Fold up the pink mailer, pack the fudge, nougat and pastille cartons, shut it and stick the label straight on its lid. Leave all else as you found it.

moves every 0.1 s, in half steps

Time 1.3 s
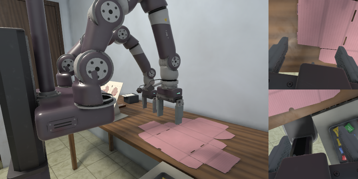C512 R535563403501600500553500415094e508443390 L523583487501600500553500415094e483470473

R498498499500500500492 L498498499500500500490
R521490514503496497500 L496476499502494494500
R556476538510490494492 L492440500506486487490
R579466552512486493500 L487414501507482483500
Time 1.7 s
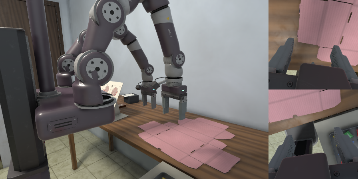C512 R543560408503600504557502418078e508443390 L523575487507600503559498419074e479465472

R584464556513486491492 L488410499509480484494
R586464558515486490500 L487410501509480484500
R588464559515486490500 L489410501507480483500
R588464559515486492500 L489410501507480483500
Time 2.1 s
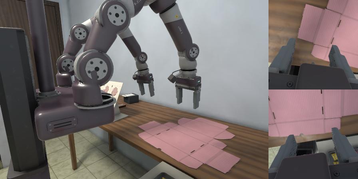C512 R561553420508599515566506425070e513445391 L521556487519598510569494428068e467450467

R588464559515486492500 L488414499507482483500
R584466556515486490500 L490438499505486489500
R579468552513486489497 L494472498503494495500
R558476538510490492500 L498494499
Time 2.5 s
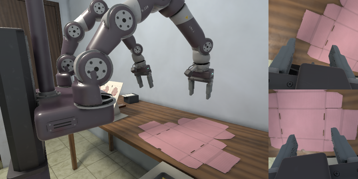C512 R579546431511596525573508433067e519451393 L519546487525596515574491433068e458442463

R526488517
R503496503
R496496499501500498500
hold
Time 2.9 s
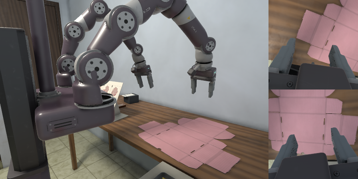C512 R580545432512596526574509433067e521452394 L519546487525596515574491433068e457442463

L498498499
hold
hold
hold
hold
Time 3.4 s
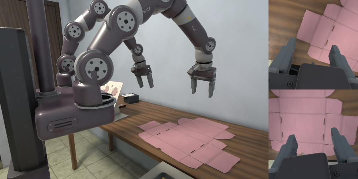C512 R581545432512596526574509433067e521452394 L519546487525596515574491433068e458442463

hold
hold
R496496499 L496496499
hold
hold
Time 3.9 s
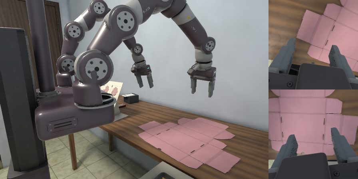C512 R580545432512596526574509433067e520452394 L519545487525596515574491433068e457442463

hold
hold
B496501494
B486503479
B473507461
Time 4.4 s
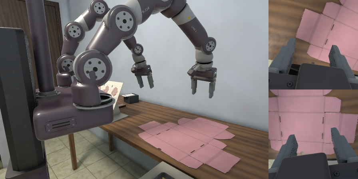C512 R580546428512596525572509432067e518452391 L520546485525596514572491432068e456442462

L489494495 B464510448
B461511444
B465509449
B474507463
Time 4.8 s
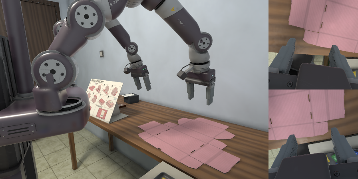C512 R564544400517596524561509421067e499451373 L513545465527596511561491421068e450441453

B488503482
hold
R508504504
hold
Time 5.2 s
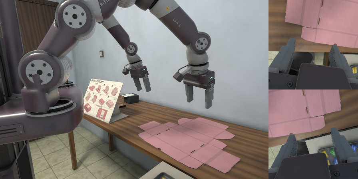C512 R563545396517596523558509419067e496452370 L515546462527596510559491419068e449442451

hold
hold
hold
hold
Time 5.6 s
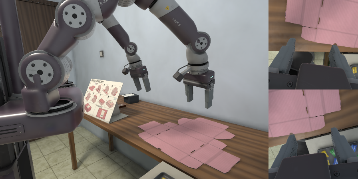C512 R562545395518596523559509419067e496452370 L514545462527596510558491419068e448442451

hold
R500500500 L498502500
R496506500e500508500 L496506500e500510500
R494516500e500520500 L496516500e500520500
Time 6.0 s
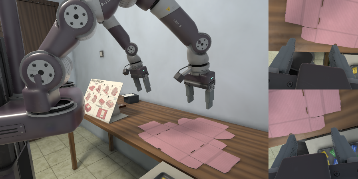C512 R562546395517596523559509419067e496452370 L514546462527596510559491419068e449442451

R496528500e500534500 L498528500e500532500
R500538500e502542500 L498538500e502540500
R500548500e504548500 L498548500e506546500
R498550500e504548500 L498552500e508548500
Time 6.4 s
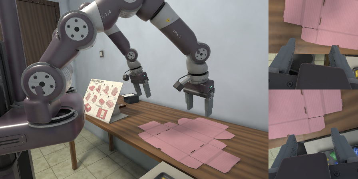C512 R562554395517596523559509419067e496460370 L514555462527596510559491419068e449450451

R496546500e502546500 L498548500e504548500
R496542500e502544500 L498544500e502546500
R498538500e502544500 L496538500e500542500
R498540500e502544500 L496538500e500542500
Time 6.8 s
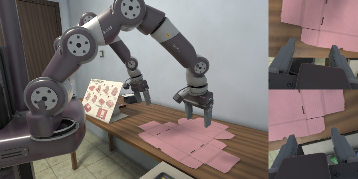C512 R562564395517596523559509419067e496470370 L514565462527596510559491419068e449460451

R498540500e502544500 L498540500e502544500
R498542500e502544500 L500542500e504544500
R498540500e500542500 L498540500e502542500
R498536500e500542500 L498536500e500540500
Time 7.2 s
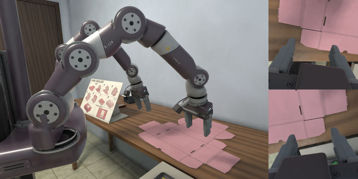C512 R562574395517596523559509419067e496479370 L514574462527596510559491419068e450469451

R498536500e500542500 L498538500e500542500
R498538500e500542500 L498540500e500544500
R498544502e502544500 L498542500e502544500
R498542502e502544500 L498542500e502542500
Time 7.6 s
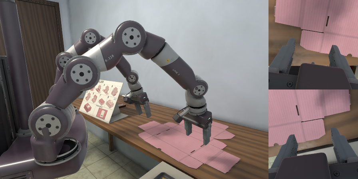C512 R562582395517596523559509419067e496488370 L514583462527596510559491419068e449478451

R498536500e500542500 L498538500e500540500
R498538500e500542500 L496538502e500542500
R496538500e500542500 L496538500e500542500
R496538500e500542500 L498540500e502542500
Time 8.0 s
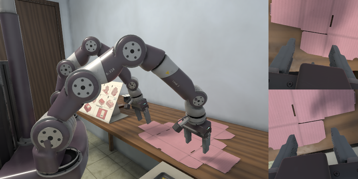C512 R562591395517596523559509419067e496497370 L514591462527596510559491419068e449487451

R498534500e500540500 L500534500e500540500
R500526500e498536500 L498524500e494536500
R498514500e498522500 L498514500e496522500
hold
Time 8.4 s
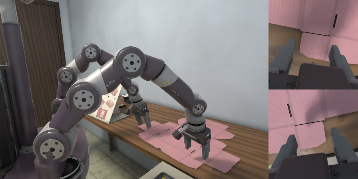C512 R562597395517596523559509419067e496504370 L514597462527596510559491419068e448494451

hold
hold
hold
hold
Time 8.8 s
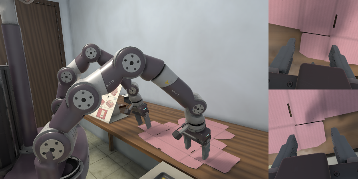C512 R562597395517596523559509419067e496503370 L514597462527596510559491419068e449494451

R506532504 L502532504
R512564509500498500500 L506564508500498500500
R510566509 L506566508
R504546502 L502546504
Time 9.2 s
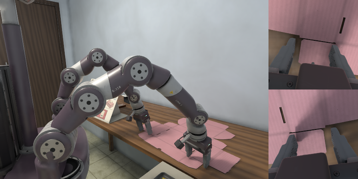C512 R565608397517596523559509420067e501510372 L515609463527596510559492420068e455499452

R496522500 L496522500
hold
hold
R490512505 L500510494
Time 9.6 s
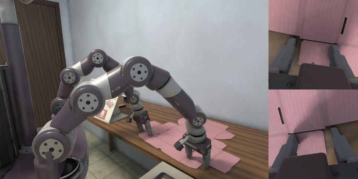C512 R565608397519596522560507420067e501510372 L515609463527596511559492420068e456500452

R485510511 L505510488
R483510515 L509510484
R481508517 L511508481
R485500513 L511502483
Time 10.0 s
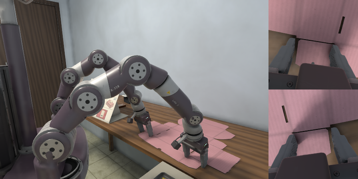C512 R563609399519596521559506420068e500510373 L516609462526596512559494420069e457501451

R490492509 L507492486
R493476510 L505476488
R492462510 L505462490
R485458513 L507458486
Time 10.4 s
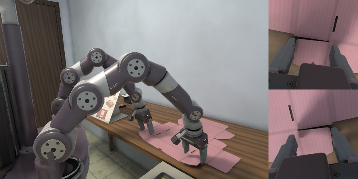C512 R562602400518596522559507420068e497506373 L517603460526596511559493420069e454498450

R483464515 L511460485
R487476513506500504500 L511472487494500496500
R494490508510500507500 L504488494490500492500
R507502490515500513500 L492502510485500487500
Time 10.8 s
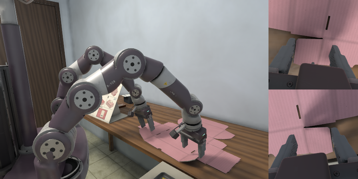C512 R561599401516595526559512420068e496505373 L518600459529595507559488420068e452496450

R517510475519500515500 L481508523479500485500
R519522473521500515500 L479522525477500485500
R511530483523500515500 L485530519477500483500
R498524498525500517500 L496524504477500481500
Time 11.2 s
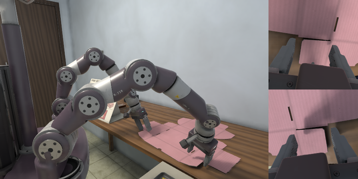C512 R564604396504591541556531424067e504512367 L515605464540591492557469424068e449498457

R490510509523500517500 L507508490477500481500
R485492515517500513500 L511492483483500487500
R483482519510500507500 L515482479490500491500
R481472523 L519472475496500496500
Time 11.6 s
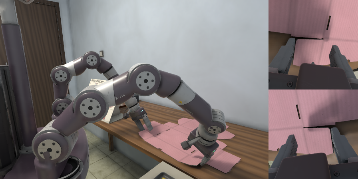C512 R562602399498587550554543427068e506515365 L517603461547587484554457428069e445502458

R474470533500500500487 L522466467498500500486
R474476533494500496500 L520476467506502506500
R479486527486500491482 L517486473513502511479
R483496519479500485500 L513494479521500515500
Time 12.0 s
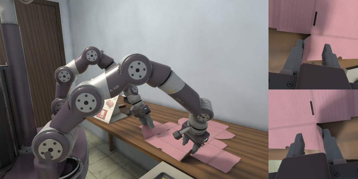C512 R558597405503590543556535425039e501509369 L521598455542590489556465425039e448497454

R485504515475500483483 L513504483523500517483
R489506511473498483500 L511506487525500519500
R492510508473498483478 L506510492527500519478
R498510502473500481500 L502510500527500517500
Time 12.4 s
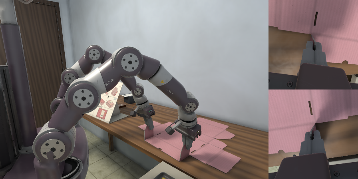C512 R557597406516596525559511420003e494503374 L522598453528596508559489420004e454496449

R500508500477500483500 L500508504525500515500
R500508500487500489500 L500508506516502509500
R498508500 L497508510
R480506509500510498500 L495506528504510500500
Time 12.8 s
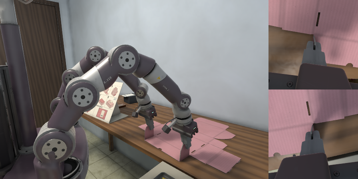C512 R556597406522596517559501419002e491502378 L522598453523596514558498419002e457497446

R457504520500520498500 L489506550504520500500
R445504527498526498500 L485504561504524500500
R442504531498526500500 L485506563504524500500
R444506531500526500500 L487506561506524502500
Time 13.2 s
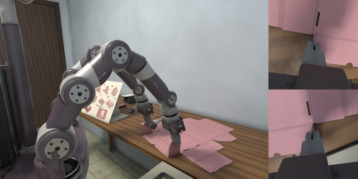C512 R545597412525596512543500410002e485498381 L521598465526596509543497410002e455496452

R451506528500524500500 L489508558506522500500
R467508516 L492508540506514500500
hold
R496508498498502500500
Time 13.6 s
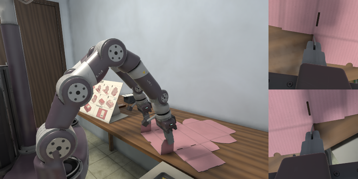C512 R540597416526596511535501406002e481496383 L520598470526596508535498406002e454496456

R498508500500502500528 L498508506504500500528
R493506510510502505500 L500508496492500496500
R489502523524500509540 L505502480478500491530
R484496533531500512519 L512496465469500488500
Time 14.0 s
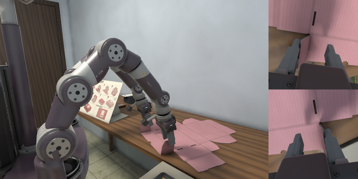C512 R539597419521595521535513407050e481496382 L521597468530595498535487407050e454496457

R484494537535502512503 L514492457465500486496
R484498535537502514500 L512498461463502486500
R490498532535500512488 L512502467465500486488
R488514533 L514514467480500491500
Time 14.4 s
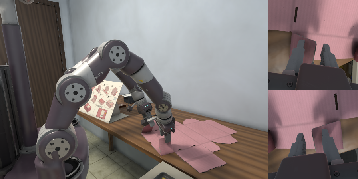C512 R536597426513589543532537413034e483497379 L524598460538589475532462413034e453497461

R486534535504500500496 L512534465498500498496
R486550529496500498500 L510550470506500502500
R491552520494500498500 L507552478506500502500
R493534510496500498500 L503534488504500500500
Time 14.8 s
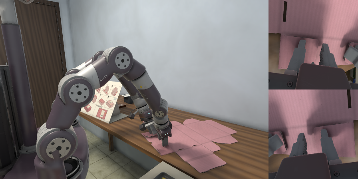C512 R535605432515590541533534412030e486502384 L526606455538590479533466412031e459502458

R494512502498500500511 L496510496502500500511
R498480492498500502500 L492478506502500502500
R507446474494500500517 L487442523504500504521
R516414463490500495500 L488412537508500504500
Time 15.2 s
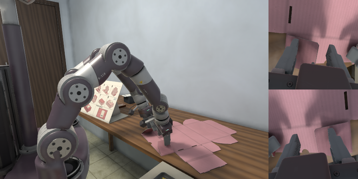C512 R536598429516591538533531411056e483499383 L525599458536591481533468411056e456499458

R518412453486500495506 L483412549514500505506
R544438456486502491500 L505438564518500501500
R574468466487502485503 L532468576520498499503
R596490473487502483500 L554490583520498497500
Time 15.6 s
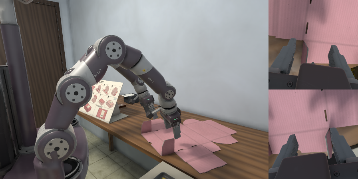C512 R547587421523593529535520408065e481495379 L528588471536593493533480408065e452494460

R601498477489502481503 L562498583520496493503
R601502481489502481500 L564502579520496491500
R601502485491504480500 L566502575520496491500
R602508495497504480500 L575508570515498487500
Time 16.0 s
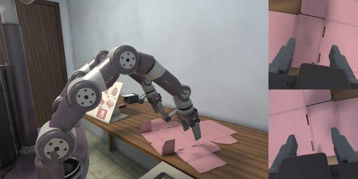C512 R568588418535591522535510407068e491502381 L542589488541591506534490407068e460501464

R602512507503502478500 L581512562511498483500
R601516513507502478500 L585514554509498480500
R595518517507504480500 L584518548509498480500
R573536516505502484500 L566536535507498484500
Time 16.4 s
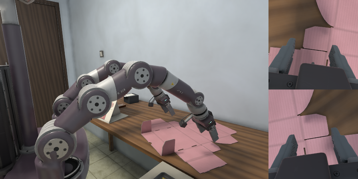C512 R589593421546585525534509407068e501514383 L560594498551585511534491406068e470514470

R547550512505502488500 L545548522505498488500
R522536507502500492500 L522536509502498492500
hold
hold
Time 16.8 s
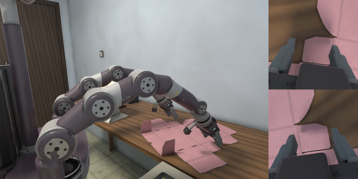C512 R593599423549583526535509407068e506522384 L564600500555583512535491407068e474521471

hold
hold
hold
R502498498 L500498500
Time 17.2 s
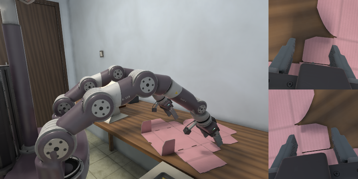C512 R593599423550583526535509407068e506522384 L564600500555583513535491407068e474521471

R502498498
hold
hold
R504520494 L502520492
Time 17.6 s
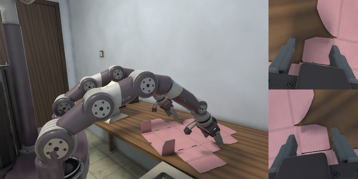C512 R594600422550583526535509407068e506522384 L565600500555583513535491407068e474522471

R511540489500498500500 L507540486500498500500
R508548490 L507546490
R502538496 L502538494
R494520506 L498522492
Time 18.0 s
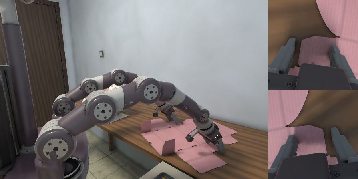C512 R596607421550582527536508407068e509528384 L566608499555582514535492407068e477526471

R491514514 L501514486
R489514519 L503514478
R489512521 L505512474
R491504520 L505506478
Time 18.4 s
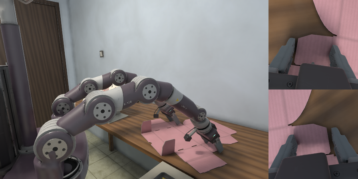C512 R594607423551582525535506407069e508528386 L567608496555582515536493407069e477527469

R493496516 L505496486
R495480514 L505480488
R495464512 L505464486496500498500
R489454515 L503456480
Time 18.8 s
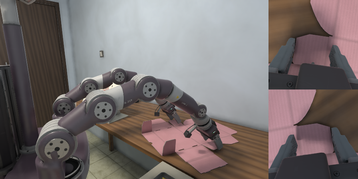C512 R594603425550583525535507407069e507526386 L567604495554583515536493407069e477525469

R487458519 L503460478
R489476517508498502500 L503474480494500498500
R495492510512500505500 L503490490488500495500
R503504488518500509500 L493504510480500495500
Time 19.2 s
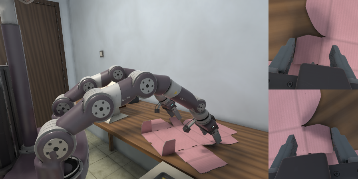C512 R593598426549582529535512407069e506523386 L568599494556582511536488407069e475522468

R509512472521500511500 L487512527476502493500
R512522469526500509500 L488522529474500491500
R505530478528500509500 L491528520473500489500
R498522496531500512500 L496522502469500486500
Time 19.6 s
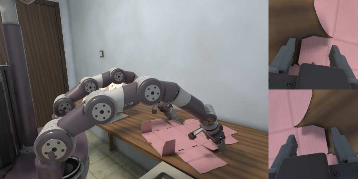C512 R595604421543579544534531411068e510527379 L566605499561579496534469411068e474525476

R491506512535500512500 L503506488467500484500
R491484520535500512500 L505484480467500486500
R489472525529500512497 L509472474469500488497
R486460533522500509500 L514460467478500491497
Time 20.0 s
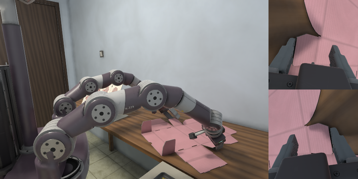C512 R594600425537570561530553421066e512530375 L568601495568570479531447421065e473528480

R480458545514500505493 L514456453486500493500
R475466555502500500500 L517464443498500500493
R473484563490500497488 L521486435508502504481
R471508565478498495500 L522510431519502511500
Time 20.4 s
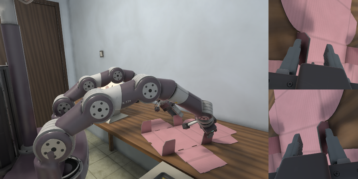C512 R589595436537571559531551420047e509526380 L572595483568571480531449420047e474524474

R477510559472500491487 L523510441527500511487
R477522551479500489500 L519520447524500507500
R480536543486500493496 L514536457516500505496
R486550531490500495500 L510550468510500503500
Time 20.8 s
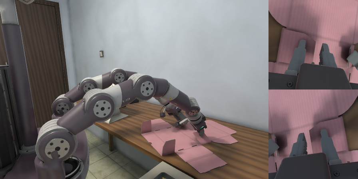C512 R585601447541577549533537413030e505526390 L576602473563577491533463413030e478525464

R491550520492500496500 L507552478508500502500
R494534508 L503532488
R494514502498500502511 L498514494500500502511
R498480492496498504500 L494480506500500504500
